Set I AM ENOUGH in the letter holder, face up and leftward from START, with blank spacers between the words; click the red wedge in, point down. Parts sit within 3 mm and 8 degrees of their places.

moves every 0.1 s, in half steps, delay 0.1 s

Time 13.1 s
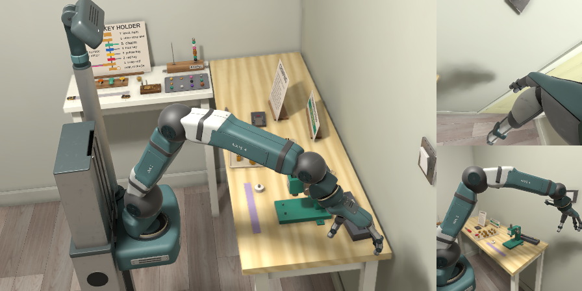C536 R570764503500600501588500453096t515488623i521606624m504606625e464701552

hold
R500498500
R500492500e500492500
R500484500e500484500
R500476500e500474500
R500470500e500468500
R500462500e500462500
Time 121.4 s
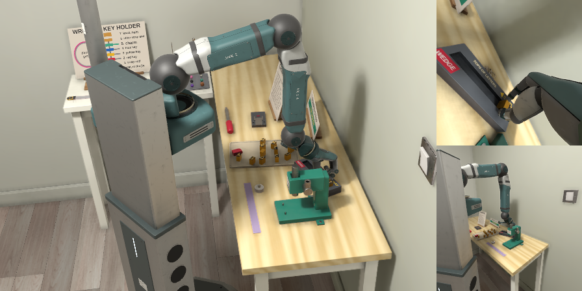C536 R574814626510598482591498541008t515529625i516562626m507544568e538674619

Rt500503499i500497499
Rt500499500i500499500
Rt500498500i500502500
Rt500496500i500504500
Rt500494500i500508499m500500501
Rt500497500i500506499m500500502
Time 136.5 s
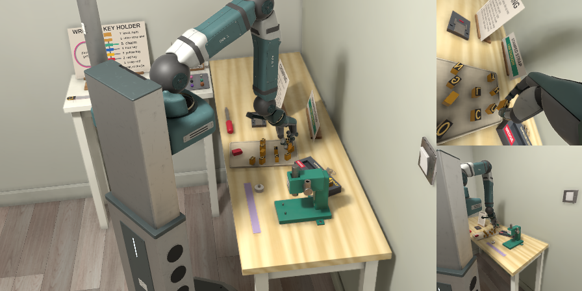C536 R550806665506599488574504567008t515531624i516564625m506544569e524664648

R572500389495532504500
R572500389498532503500
R566498395498528503500
R558498409496524502500
R543502432499516502500
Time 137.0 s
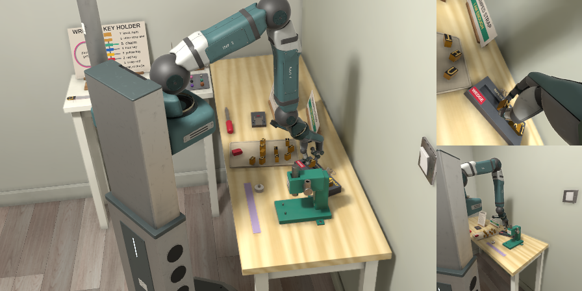C536 R566806639499599485589508545008t515531624i516564625m506544569e533664628

R527510456499510502500
R514516476499506502500
R507518488
R500516496
hold
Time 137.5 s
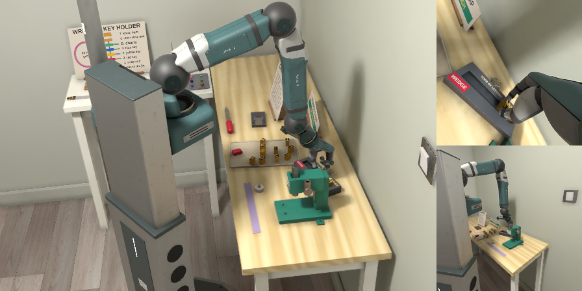C536 R570810633497599484591510540008t515531624i516564625m506544569e535667624

hold
R500500500
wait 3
R501502498501502498500
R502506497503504499500
R504508498
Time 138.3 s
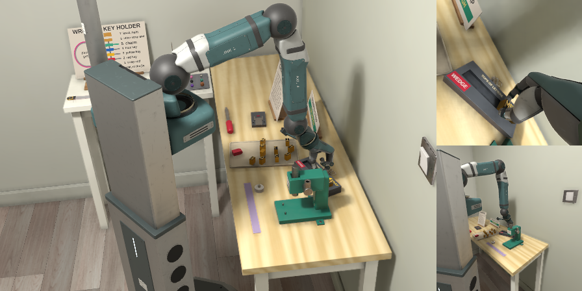C536 R570811633497599485591509539008t515531624i516564625m506544569e536668623

R505506498
R504506500
R504504500501500498500
R500504500501500494500
R498506496501500489500
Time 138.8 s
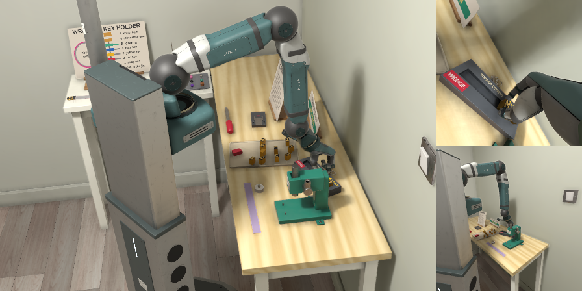C536 R571812633498599486592508539008t515531624i516564625m506544569e536670623

R496506495501500489500
R497506494501500489500
hold
R500500496500500496500
hold
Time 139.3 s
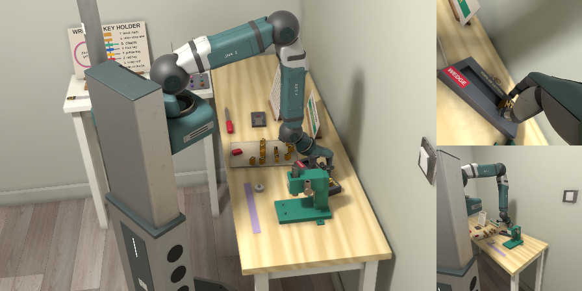C536 R571814632506599487592500539008t515531624i516564625m506544569e537673623

hold
R500500500
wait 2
R500500500t501502500i500498500
Rt501500500i500499500
Rt500498500i500502500
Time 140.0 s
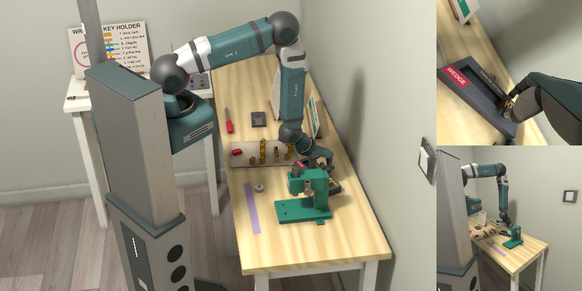C536 R571814631506599487592499539009t515530625i516564626m506544569e537673623

Rt500496500i500504500
hold
Rt500496500i500502500m500500501
Rm500500502
hold
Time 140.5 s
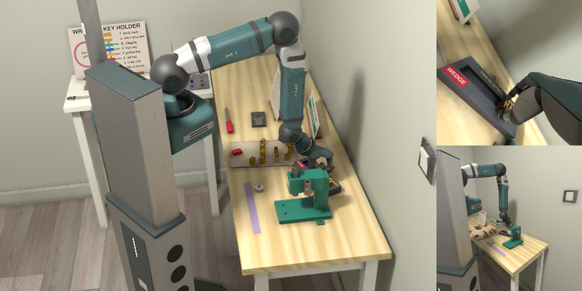C536 R571814631506599487592499539015t515526625i516568625m506544570e537673623

R500494500i499500500m500500502
R500482500m500500502
R493474505500498500500m500500502
R482474515500496500500m500500502
R463482532500490500500m500500502
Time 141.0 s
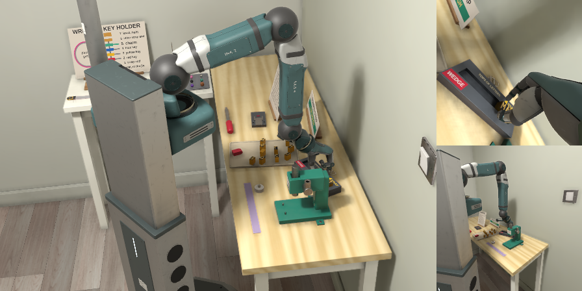C536 R570809633507599487592499540016t515525625i515568625m506544573e536669624

R444492551500484500500
R426500566499478502500
R413500580499474502500
R408500586502470501500
R404500588502468501500
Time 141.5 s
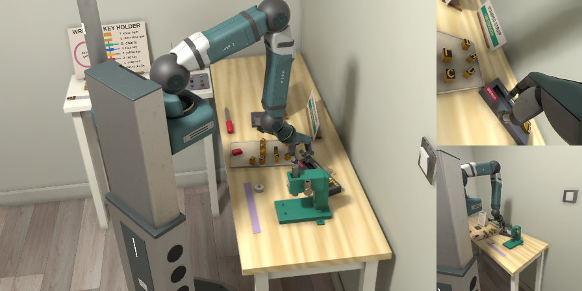C536 R551808650509599488582500558016t515525625i515568625m507543574e530668639

R403502590502466501500
R404502588502466501500
R410506582501466503500
R419516574499470502500
R435524558502476501500
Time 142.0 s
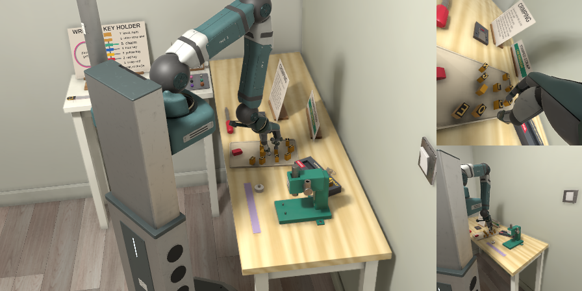C536 R528810671512599491561500579016t515525625i515568625m507543574e518670660

R458524538502484501500
R476516523
R490508510
R495502504500498500500
hold
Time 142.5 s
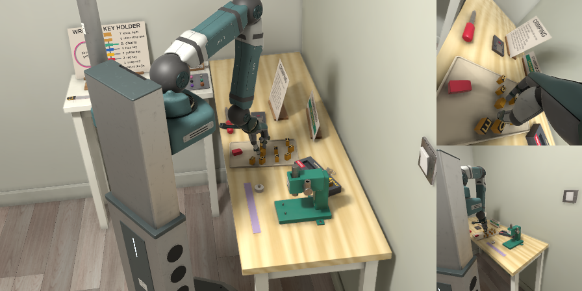C536 R522813676512599492555500584016t515525625i515568625m507543574e514674665

hold
hold
R504506505502502501500
R509512512
R507516511
R505514507
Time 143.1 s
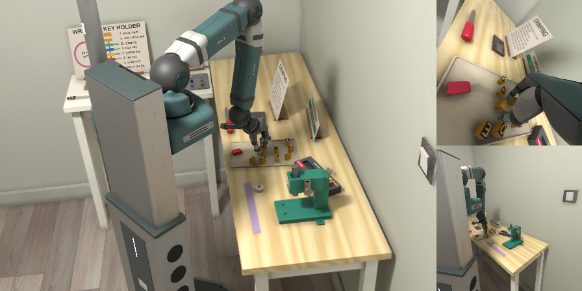C536 R523815678512599493555500583016t515525625i515568625m507543574e514676666

R501512503
R500510500
hold
hold
R500500500
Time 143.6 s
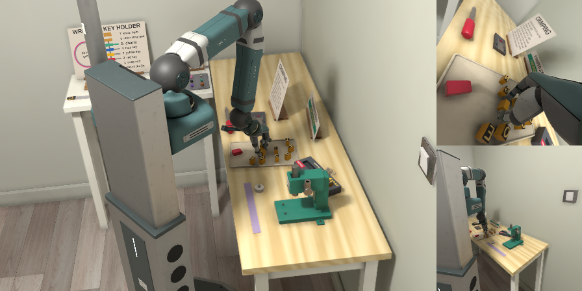C536 R523818678512599493555500583016t515525625i515568625m507543574e514678666

hold
Rt500506500i500495500
hold
Rt500506500i500494500
Rt500505500i501494500
Rt500503499i501497499
Rt500504498i501496498m500500498
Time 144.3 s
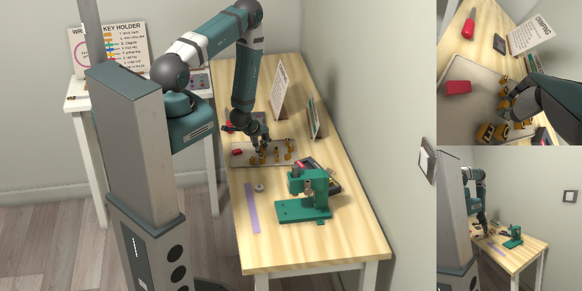C536 R523817678512599493555500583008t515530625i515563626m507544574e514678666

R500498500m500500497
R500486500m500500497
R500472500m500500497
R501458498
R506450494499502502500m500500497
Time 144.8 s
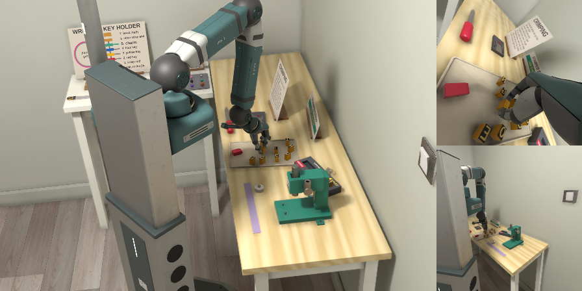C536 R523812678512599493555500583008t515530624i516563625m507544570e513672665

R523458481499508502500
R540474465499516502500
R563488441498524503500
R585496424497532505500
R596500412497536505500
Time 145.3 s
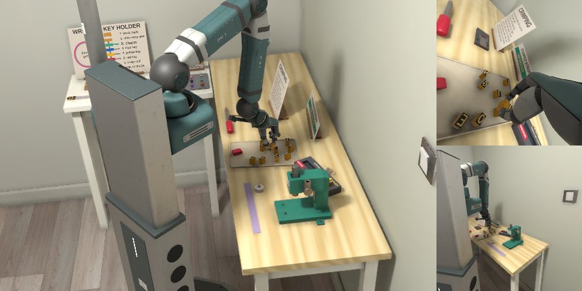C536 R535806667507599489569503572008t515530624i516563625m507544568e520665654

R601500408497536505500
R603498407495534504500
R603498407498532503500
R594498411498530503500
R581500422498524503500
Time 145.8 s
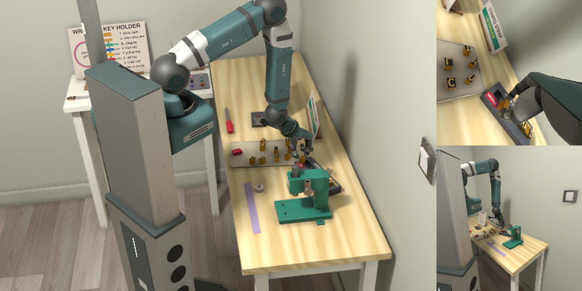C536 R560806644499599486587507548008t515530624i516563625m507544568e531663632

R559506444499516502500
R537512463499510502500
R518518480t501504500
R507518492
R499514497
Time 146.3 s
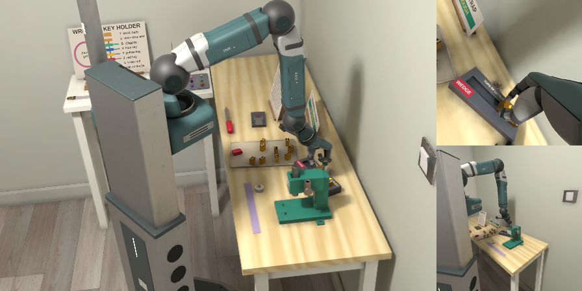C536 R569810636496599486591509541008t516530625i516563625m507544568e535667626

hold
R500500500
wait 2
R503502499499502502500
R504504498
R504506498
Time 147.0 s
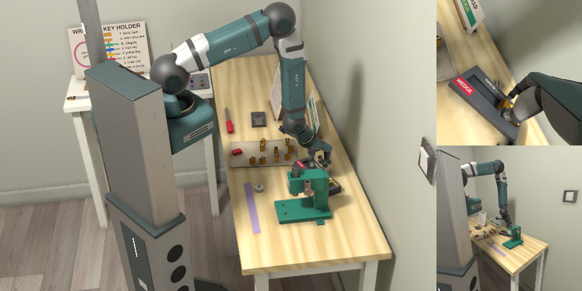C536 R569811636496599486591510540008t516530625i516563625m507544568e535668625

R504506500499500502500
R504506500
R503506502500500500500
R500506500501500494500
R499504497503500490500
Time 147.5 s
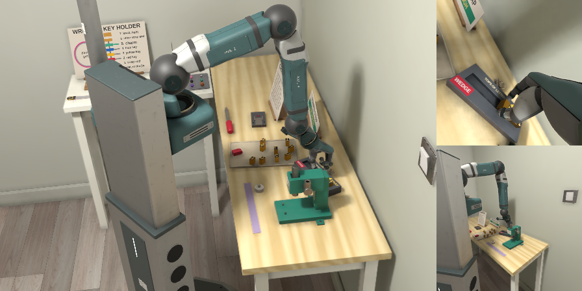C536 R570812636495599486591510540008t516530625i516563625m507544568e536670625

R498504495502500488500
R497506494501500489500
R497504494501500494500
R500502496500500496500
hold
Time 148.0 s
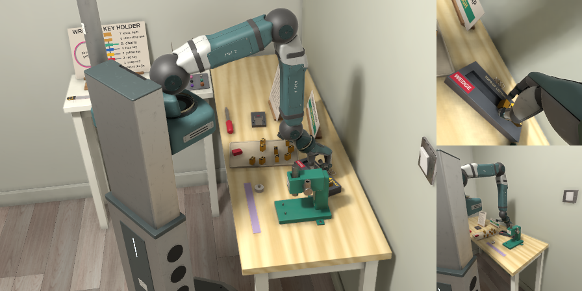C536 R570813635503599487592502540008t516530625i516563625m507544568e536672625

hold
hold
Rt500502499i500498500
Rt501500500i500499500
Rt500498500i500502500
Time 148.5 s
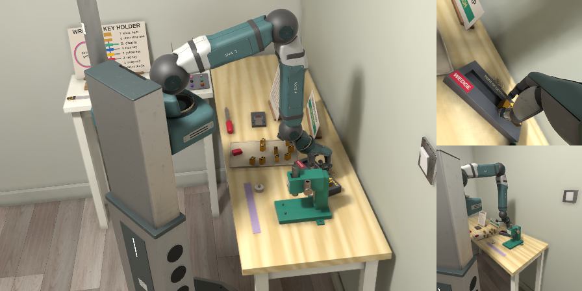C536 R570814634504599487592501540009t516530625i516564625m507544568e537672625

Rt500496500i500504500
hold
Rt500496500i500502500m500500501
Rt500498500m500500502
Rm500501503
R498494499t499500500m500500502
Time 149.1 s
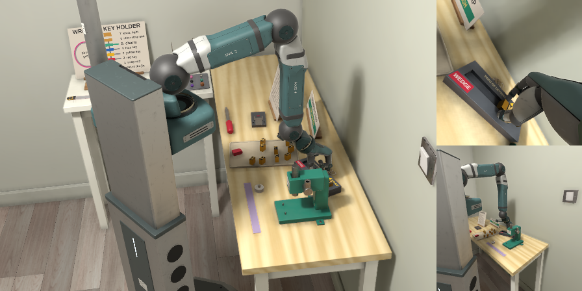C536 R570813634504599487592501540015t516525625i516567625m507544569e536672625

R498482499i499501500m500500502
R491474504m499500502
R478476511500496500500m499500502
R459484523500492500500m500500502
R436494535500488500500m500500502
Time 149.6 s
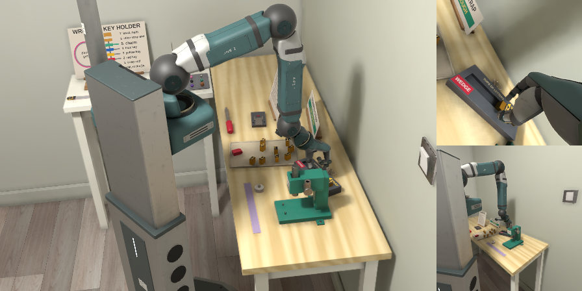C536 R567809636505599487591501542016t515525625i515569625m506544573e534667627

R414498546502484501500
R398500555502478501500m500500501
R389500559500474500500
R386502559502472501500
R387502562502470501500
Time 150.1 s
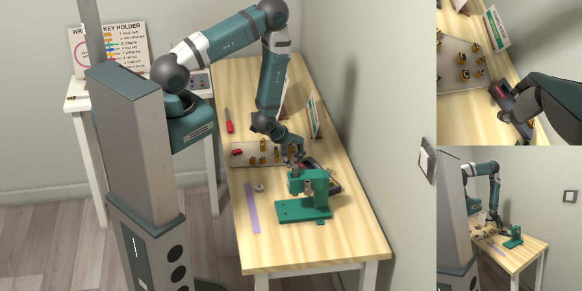C536 R543808649507599488582501558016t515525625i515569625m506544574e529668642

R387502562502468501500
R394506557502468501500
R407516551502470501500
R429524540502476501500
R451524530502482501500
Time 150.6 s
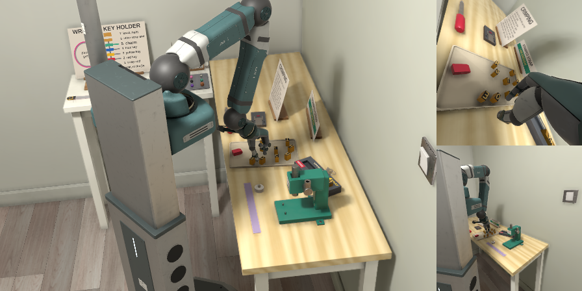C536 R517810662510599492563500578016t515525625i515569625m506544574e517675662

R472516516502490501500
R487508506
hold
R499500502
hold
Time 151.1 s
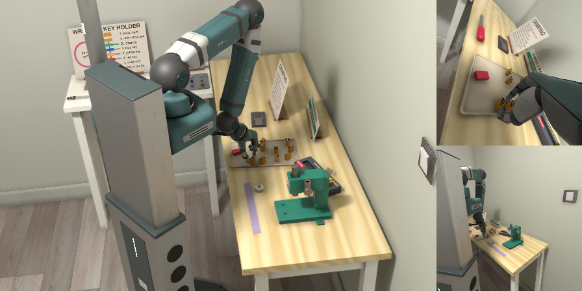C536 R512813665510599493558500582016t515525625i515569625m506544574e515678666

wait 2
R505506507
R509512512502502501500
R507516508
R504516505
R501514503
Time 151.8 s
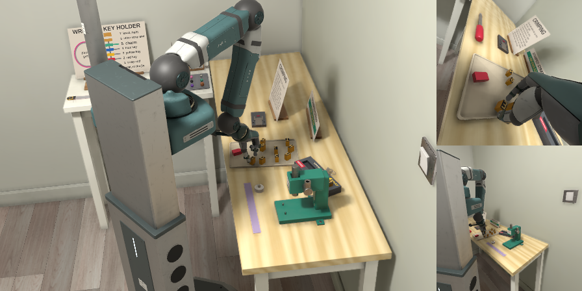C536 R513816667509599494559500581016t515525625i515569625m506544574e515680666

R500510500
R500504500
hold
R500500500
hold
Rt500506500i500495500
hold
